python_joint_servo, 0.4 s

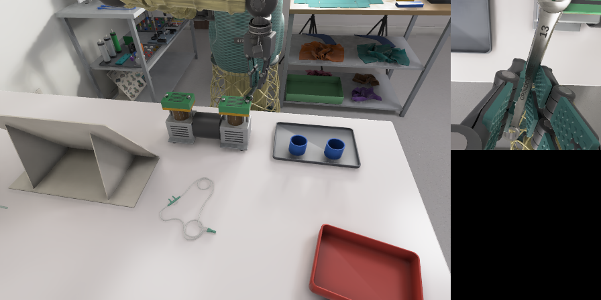R joints 112 20 83 101 111 87 -82, 657 102 176, 0 0 -100, -32 -95 0, 13. Torso joints 433. Base. Camera 1398 124 603, -69 -14 -71, -14 99 -5
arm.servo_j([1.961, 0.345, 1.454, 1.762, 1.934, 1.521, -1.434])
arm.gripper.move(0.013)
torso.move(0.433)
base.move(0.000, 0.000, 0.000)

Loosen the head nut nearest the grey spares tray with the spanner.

arm.servo_j([1.956, 0.340, 1.449, 1.729, 1.928, 1.525, -1.461])
arm.gripper.move(0.000)
